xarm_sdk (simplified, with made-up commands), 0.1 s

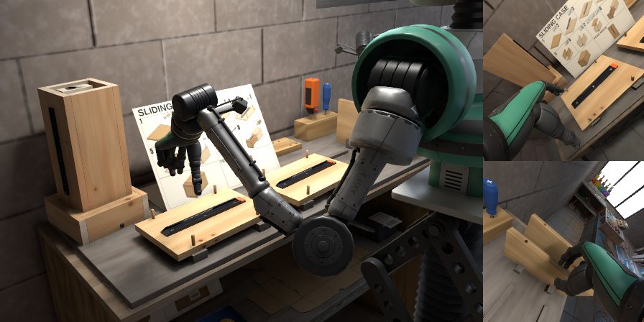R 450 -434 1035, 0 0 -100, 0 -100 0, 27, tips 15 26 124, 23 68 125, 6 68 125, -10 40 66, -21 39 60. L 397 401 1041, 0 0 -100, -97 26 0, 96, tips 15 12 123, 24 -105 124, 7 -106 126, -10 -40 66, -21 -39 59. Base. Camera -333 945 1454, 66 -64 -38, -70 -71 -3
right.set_servo_cartesian([450.5, -433.7, 1034.9, -179.8, 0.2, 0.1])
right.set_gripper_position(238)
right.move_thumb(15.0, 25.8, 124.5)
right.move_index(23.3, 67.9, 125.1)
right.move_middle(6.2, 67.5, 124.9)
right.move_ring(-10.0, 40.3, 66.3)
right.move_little(-21.2, 39.1, 59.7)
left.set_servo_cartesian([396.8, 400.7, 1041.5, -179.8, 0.2, -105.1])
left.set_gripper_position(850)
left.move_thumb(14.6, 11.9, 123.1)
left.move_index(23.8, -105.4, 124.4)
left.move_middle(6.6, -106.0, 125.6)
left.move_ring(-9.9, -40.0, 66.0)
left.move_little(-21.5, -38.7, 59.5)
base.move(0.0, 0.0, 0.0)

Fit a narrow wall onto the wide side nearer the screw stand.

right.set_servo_cartesian([455.9, -454.3, 1027.9, -180.0, 0.3, -3.7])
right.set_gripper_position(237)
right.move_thumb(15.1, 25.6, 124.3)
right.move_index(23.3, 68.1, 125.0)
right.move_middle(6.1, 67.7, 125.0)
right.move_ring(-10.0, 40.3, 65.6)
right.move_little(-20.9, 39.2, 59.3)
left.set_servo_cartesian([396.7, 400.8, 1041.4, -179.8, 0.1, -105.1])
left.move_index(23.1, -106.2, 124.6)
left.move_middle(6.7, -106.2, 125.5)
left.move_little(-21.2, -38.6, 59.4)
